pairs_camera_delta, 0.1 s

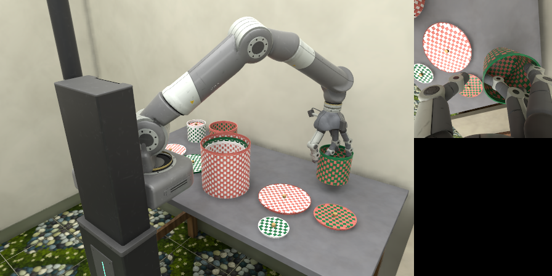R 441 62 1182, 0 92 39, 89 -17 41, 28, tips 0 -42 176, 30 95 176, 0 9 176, -30 95 175. Base. Camera 718, -3 -91 -41

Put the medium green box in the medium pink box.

position x=-37 y=-27 z=+24 rotation rx=-0.2 ry=+0.0 rz=+0.1 grip=-15 thumb thumb_x=+0 thumb_y=+0 thumb_z=+1 index index_x=+0 index_y=+10 index_z=-5 middle middle_x=+0 middle_y=-15 middle_z=-7 ring ring_x=+0 ring_y=+9 ring_z=-5 | base forward=+0 left=+0 turn_left=+0.0
